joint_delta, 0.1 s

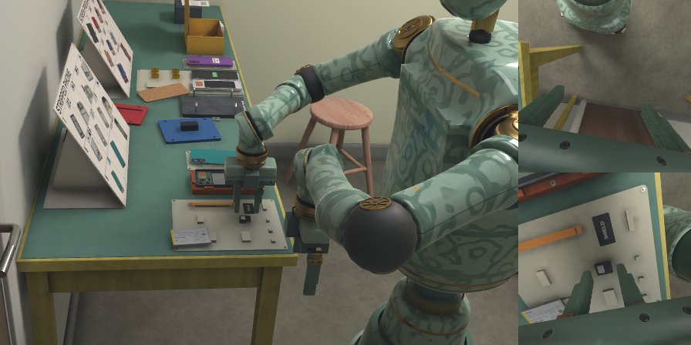R joints 51 39 -66 108 94 -115 9, 408 -181 42, 0 -1 -100, -100 1 0, 34. L joints 92 37 -106 127 103 -93 121, 336 126 118, 0 1 -100, 0 100 1, 110. Torso joints 368. Base. Camera 581 1031 859, -14 -85 -51, -99 10 9

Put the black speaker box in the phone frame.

R489491500488477514486500 B500500500
